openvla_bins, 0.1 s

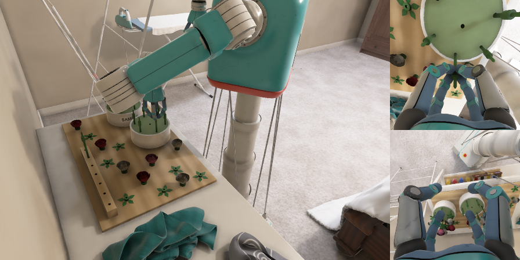R 9 -373 1132, -4 81 58, -37 53 -76, 60, tips 0 -37 123, 36 0 123, 0 36 123, -36 0 123. L -153 -56 1040, -2 82 57, 0 -57 82, 7, tips 0 10 123, 9 0 123, 0 -10 123, -11 0 123. Base. Camera 723, 4 -81 -58

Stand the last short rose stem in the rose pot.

128 128 128 128 128 128 121 128 128 128 128 128 128 128 128 128 128 128 128 128 129 128 128 128 128 0 128 128 128 128 128 128 128 128 128 128 128 128 128 128 128
